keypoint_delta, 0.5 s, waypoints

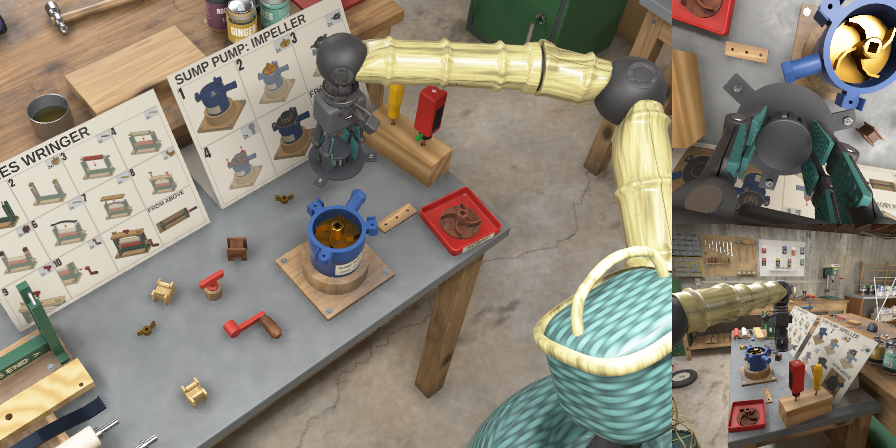R 38 1168 1032, -1 100 1, -84 0 -54, 49. Base. Camera 1371, 2 80 59, 100 -3 0

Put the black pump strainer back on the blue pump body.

R500507396490500497513500498 B500500500
